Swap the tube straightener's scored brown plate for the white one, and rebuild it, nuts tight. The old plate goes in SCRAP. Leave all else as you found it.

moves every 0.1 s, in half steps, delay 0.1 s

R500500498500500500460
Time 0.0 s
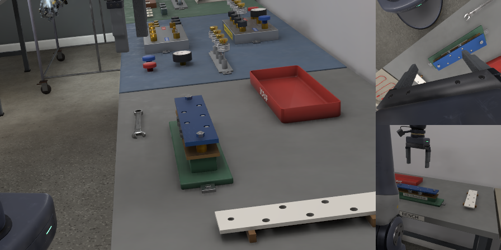C520 R474552519501600500521500598110e391493500

R512504498500494500460
R534510499500484502460
R558518498500476502460
R576528497500474500460
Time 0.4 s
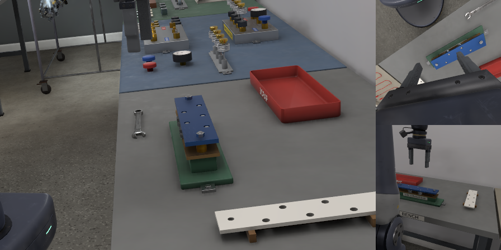C520 R479554519500600500513500599082e394493501

R582536497500476500462
R582542497500476500500
R564540498500476498500
R544536498500474498500
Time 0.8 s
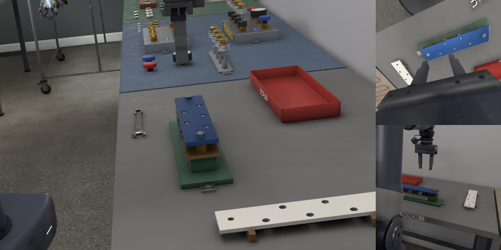C520 R496562518499600500494500600046e411495504

R524522499500482498500
R510510498
R500500498500498500500
hold
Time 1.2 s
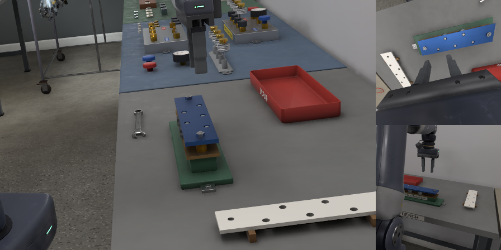C520 R501566518500600499483501599040e418497505

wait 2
R496498494 B501501500
R494498492 B501503500
R494500490 B502505501
R491500486 B502506501
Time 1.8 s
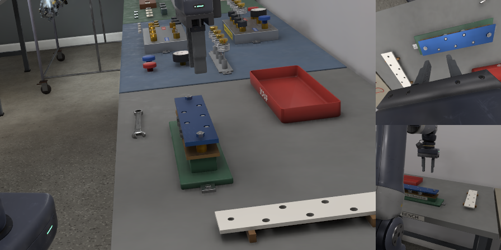C520 R501566518500600499483500599040e418497505

R491500482 B503507501
R489498480 B503509501
R489498480 B503510501
R487500476500502500500 B504511501
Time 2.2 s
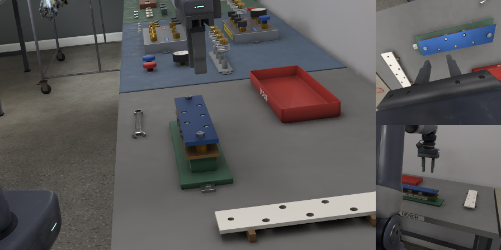C520 R501566518500600500483500599040e418496507

R485500472 B504512502
R485498472 B505513502
R483498472 B505514502
R483500468 B505514501
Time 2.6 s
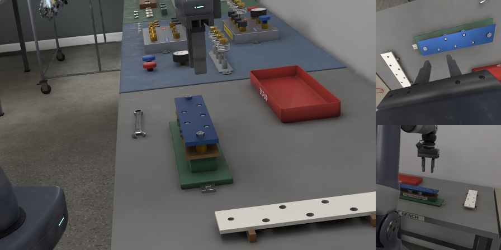C520 R501566518500600500483500599040e417495510

R481500469 B505515501
R481498466500502500500 B506515502
R483498468 B506515502
R483500466 B506516502
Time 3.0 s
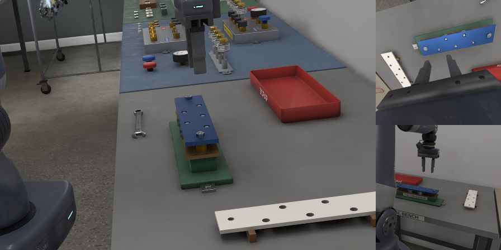C520 R501566518500600500483500599040e417494515

R481500468 B505516502
R481500468 B505516502
R481498468 B505515502
R483498468500502500500 B506514502
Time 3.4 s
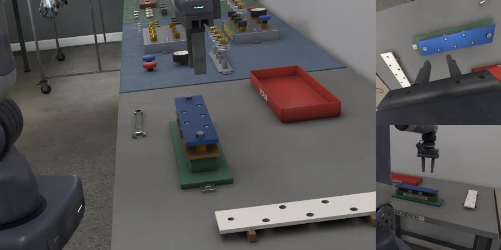C520 R501566518500600500483500599040e417494520

R484500470 B506514502
R486500472 B505513501
R486498474 B504513501
R486498476 B504512502
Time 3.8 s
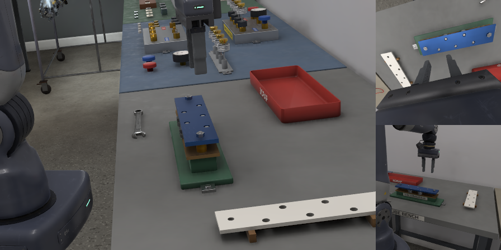C520 R501566517500600500483500599040e418493525

R488500478 B504510502
R490500480 B504509501
R490500482 B503508501
R492500486 B502507501
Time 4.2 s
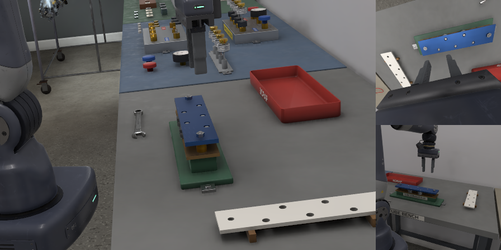C520 R501566517500600500483500599040e418493529

R494498488 B501505500
R494498492 B501503500
R496500494 B501502500
hold
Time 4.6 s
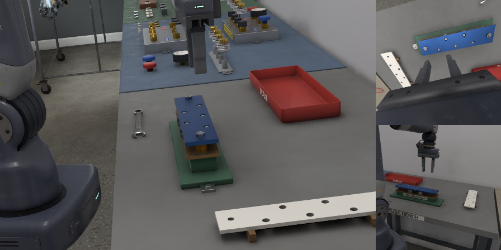C520 R501566517500600500483500598040e418493531

hold
hold
R498506496500544500488
R498512490500586498500
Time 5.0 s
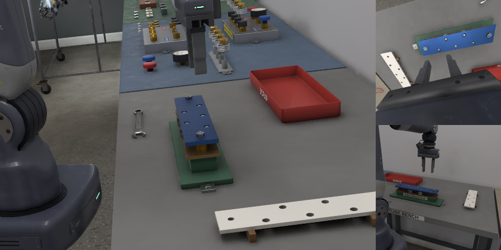C520 R501566517500600499483500598040e418493531

R498518486500602498500
R498520484500604500500
R498526482500604500500
R498530478498604500500
